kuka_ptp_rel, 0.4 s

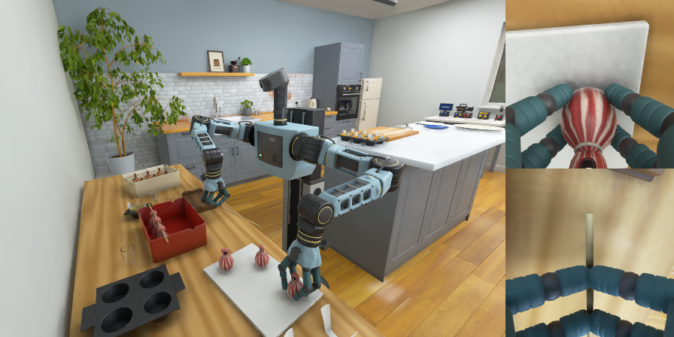R joints 105 14 -108 100 -77 73 69, 406 13 59, -1 1 -100, -98 -21 1, 0, tips 19 -6 109, 19 6 108, -19 6 109, -19 -6 108. L joints 111 101 -116 104 -97 70 97, 412 519 33, 26 1 -97, -4 100 0, 23, tips 19 18 130, 19 -20 130, -19 -22 130, -19 20 131. Torso joints 629. Base. Camera 773 888 540, -51 -80 -32, -84 54 -2

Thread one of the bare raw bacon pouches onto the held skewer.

R: PTP_REL {A1 -0.01, A2 -0.03, A3 -0.05, A4 0.04, A5 -0.24, A6 -0.16, A7 0.19}
L: PTP_REL {A1 -0.01, A2 -0.05, A3 -0.03, A4 -0.09, A5 0.05, A6 -0.04, A7 -0.05}
L: GRIP(7.0)
